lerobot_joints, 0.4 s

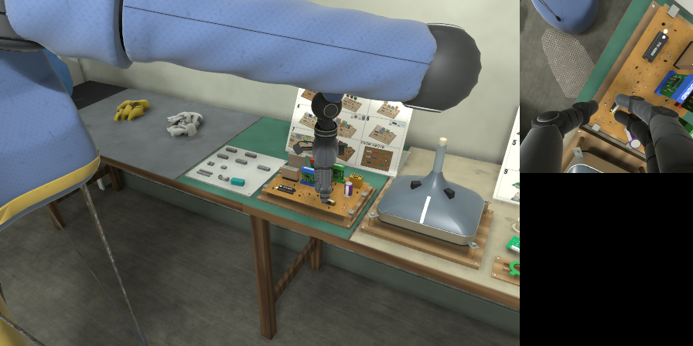R joints 71 47 -95 100 -74 -16 104, 701 -288 851, 0 1 -100, 79 61 0, 26, tips 0 -25 177, 15 23 178, -15 25 178. Torso joints 867. Base. Camera -98 -829 1520, 60 60 -53, 67 -74 -6
{"j1.pos": 71.0, "j2.pos": 46.8, "j3.pos": -94.6, "j4.pos": 99.9, "j5.pos": -73.5, "j6.pos": -16.1, "j7.pos": 103.8, "grip.pos": 17, "thumb_x.pos": 0.0, "thumb_y.pos": -24.7, "thumb_z.pos": 176.5, "index_x.pos": 15.2, "index_y.pos": 23.4, "index_z.pos": 177.8, "middle_x.pos": -15.2, "middle_y.pos": 24.7, "middle_z.pos": 178.2, "t1.pos": 866.6, "forward.pos": 0.0, "left.pos": 0.0, "turn_left.pos": 0.0}

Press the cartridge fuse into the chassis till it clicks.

{"j1.pos": 72.7, "j2.pos": 45.2, "j3.pos": -97.1, "j4.pos": 99.8, "j5.pos": -72.5, "j6.pos": -15.4, "j7.pos": 105.5, "grip.pos": 17, "thumb_x.pos": 0.0, "thumb_y.pos": -24.6, "thumb_z.pos": 176.5, "index_x.pos": 15.2, "index_y.pos": 22.7, "index_z.pos": 177.6, "middle_x.pos": -15.2, "middle_y.pos": 24.2, "middle_z.pos": 178.0, "t1.pos": 865.8, "forward.pos": 0.0, "left.pos": 0.0, "turn_left.pos": 0.0}
